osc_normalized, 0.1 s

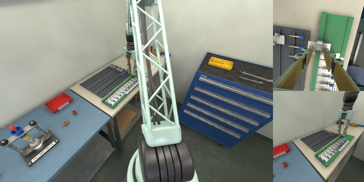R 605 -593 74, 2 0 -100, -100 -1 -2, 41. Camera 27 143 726, 42 -58 -70, -81 -58 0

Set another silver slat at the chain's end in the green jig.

[-0.073, -0.020, -0.002, 0.000, 0.000, 0.000, 0.64]
